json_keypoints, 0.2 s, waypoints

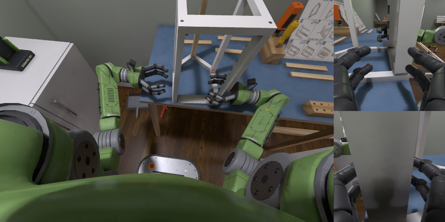R 450 -134 87, 13 99 1, 99 -13 0, 67, tips 18 -42 147, 18 41 147, -18 42 147, -18 -41 147. L 457 69 93, -2 -100 -2, -100 2 0, 62, tips 19 38 146, 18 -39 146, -18 -39 147, -18 39 146. Base. Camera 94 8 549, 43 6 -90, 13 -99 0
{"right": {"points": [434.2, -253.2, 85.8, 406.6, -128.6, 87.3, 493.1, -139.9, 87.3], "thumb": [18.2, -42.0, 147.0], "index": [18.4, 41.3, 146.8], "middle": [-18.4, 41.5, 146.5], "ring": [-18.4, -41.3, 146.6]}, "left": {"points": [459.4, 188.8, 94.8, 416.4, 69.6, 92.7, 498.0, 68.1, 92.5], "thumb": [18.7, 38.4, 146.2], "index": [18.4, -39.3, 146.2], "middle": [-18.4, -39.0, 146.6], "ring": [-18.4, 39.0, 146.5]}, "base": [0.0, 0.0, 0.000]}

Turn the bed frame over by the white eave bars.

{"right": {"points": [431.2, -277.9, 86.2, 403.6, -153.2, 87.7, 490.2, -164.6, 87.7], "thumb": [18.2, -42.2, 147.0], "index": [18.4, 41.7, 146.8], "middle": [-18.4, 41.1, 146.4], "ring": [-18.4, -41.5, 146.5]}, "left": {"points": [468.0, 203.8, 108.3, 434.6, 81.6, 105.7, 515.9, 86.5, 106.2], "thumb": [18.7, 38.9, 146.0], "index": [18.4, -38.9, 146.1], "middle": [-18.4, -38.9, 146.5], "ring": [-18.4, 39.3, 146.3]}}
